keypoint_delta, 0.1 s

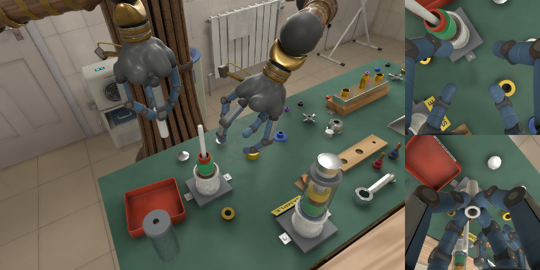R -144 351 488, 1 100 0, 91 -1 41, 15, tips 0 -18 177, 18 0 177, 0 17 177, -17 0 178. L 46 450 489, -48 87 -8, -55 -23 80, 79, tips 0 49 179, 49 0 179, 0 -49 179, -50 0 179. Base. Camera 601, -7 67 74, 100 10 0

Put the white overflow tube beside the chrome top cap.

R473546514513499505486499494t500509495i485502491m499486492r516499491 L482502491472477459494494496t500499500i500500500m500500500r500500500 B500500500
